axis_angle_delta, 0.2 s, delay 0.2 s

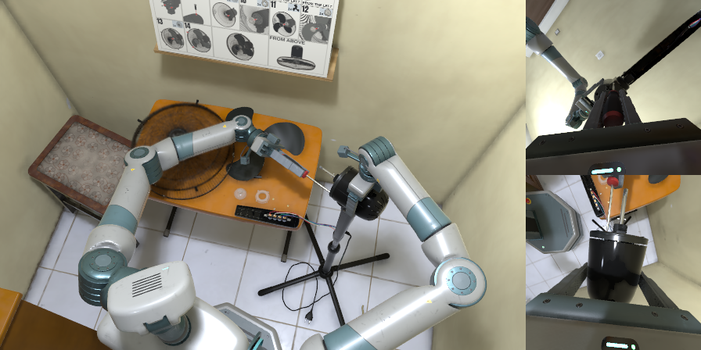R 625 -214 983, 1 -3 -100, 97 -23 1, 108. L 642 -13 925, -22 -97 7, 53 -18 -83, 30. Base. Camera 29 -257 2259, 37 23 -90, 48 -88 -3

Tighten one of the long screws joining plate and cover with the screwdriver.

right position: 0.1 0.0 0.0; rotation: 0.14 0.06 -0.99 0.4; gripper: 9.8
left position: 0.0 0.0 -0.1; rotation: 0.23 0.97 -0.07 62.4; gripper: 0.0
base: 0.0 0.0 0.0
